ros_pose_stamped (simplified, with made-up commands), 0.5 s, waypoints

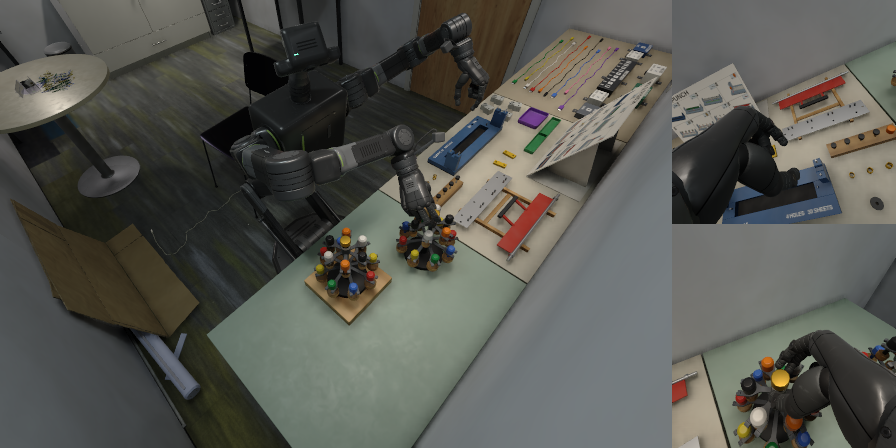R 560 3 209, 40 33 -85, 63 -78 0, 30, tips 15 24 124, 24 69 126, 6 69 125, -10 40 66, -22 39 59. L 399 399 279, 3 -20 -98, -99 -15 0, 21, tips 15 -22 124, 15 -72 126, 6 -43 74, -10 -40 66, -21 -39 59. Base. Camera 788 -553 913, -46 40 -80, 71 70 -6
right_pose: {position: {x: 0.5596, y: 0.0034, z: 0.2091}, orientation: {x: -0.908, y: -0.321, z: -0.255, w: 0.091}}
right_gripper: {position: 0.0303}
right_thumb: {thumb_x: 0.0150, thumb_y: 0.0238, thumb_z: 0.1244}
right_index: {index_x: 0.0240, index_y: 0.0687, index_z: 0.1256}
right_middle: {middle_x: 0.0060, middle_y: 0.0693, middle_z: 0.1254}
right_ring: {ring_x: -0.0101, ring_y: 0.0403, ring_z: 0.0663}
right_little: {little_x: -0.0216, little_y: 0.0394, little_z: 0.0595}
left_pose: {position: {x: 0.3994, y: 0.3992, z: 0.2786}, orientation: {x: 0.754, y: -0.649, z: 0.077, w: 0.065}}
left_gripper: {position: 0.0208}
left_thumb: {thumb_x: 0.0149, thumb_y: -0.0218, thumb_z: 0.1241}
left_index: {index_x: 0.0152, index_y: -0.0718, index_z: 0.1256}
left_middle: {middle_x: 0.0061, middle_y: -0.0434, middle_z: 0.0742}
left_ring: {ring_x: -0.0100, ring_y: -0.0400, ring_z: 0.0658}
left_little: {little_x: -0.0210, little_y: -0.0393, little_z: 0.0594}
base: {forward: 0.0000, left: 0.0000, turn_left: 0.000}

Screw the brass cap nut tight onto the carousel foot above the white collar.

right_pose: {position: {x: 0.5597, y: 0.0030, z: 0.2093}, orientation: {x: -0.909, y: -0.317, z: -0.255, w: 0.089}}
right_gripper: {position: 0.0071}
right_thumb: {thumb_x: 0.0161, thumb_y: 0.0393, thumb_z: 0.1207}
right_index: {index_x: 0.0228, index_y: 0.0570, index_z: 0.1231}
right_middle: {middle_x: 0.0063, middle_y: 0.0592, middle_z: 0.1228}
right_ring: {ring_x: -0.0100, ring_y: 0.0403, ring_z: 0.0643}
right_little: {little_x: -0.0209, little_y: 0.0394, little_z: 0.0585}
left_pose: {position: {x: 0.3995, y: 0.3987, z: 0.2788}, orientation: {x: 0.756, y: -0.648, z: 0.076, w: 0.063}}
left_gripper: {position: 0.0204}
left_thumb: {thumb_x: 0.0150, thumb_y: -0.0221, thumb_z: 0.1241}
left_index: {index_x: 0.0151, index_y: -0.0715, index_z: 0.1256}
left_middle: {middle_x: 0.0066, middle_y: -0.0439, middle_z: 0.0743}
left_ring: {ring_x: -0.0100, ring_y: -0.0400, ring_z: 0.0657}
left_little: {little_x: -0.0215, little_y: -0.0393, little_z: 0.0588}
base: {forward: -0.0001, left: -0.0001, turn_left: 0.000}
